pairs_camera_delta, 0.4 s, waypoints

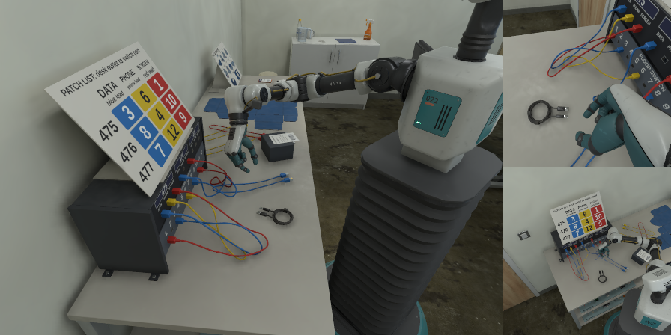R -3 -7 927, 51 75 43, -64 66 -40, 14, tips 14 27 124, 15 67 126, 6 44 74, -10 41 66, -22 39 59. Base. Camera 683, 0 -81 -58

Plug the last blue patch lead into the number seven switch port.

position x=+45 y=+4 z=+58 rotation rx=-8.5 ry=-18.2 rz=-20.9 grip=-1 thumb thumb_x=-1 thumb_y=+0 thumb_z=+0 index index_x=+0 index_y=+0 index_z=+0 middle middle_x=+0 middle_y=+0 middle_z=+0 ring ring_x=+0 ring_y=+0 ring_z=+0 little little_x=+0 little_y=+0 little_z=+0 | base forward=+0 left=+0 turn_left=+0.0
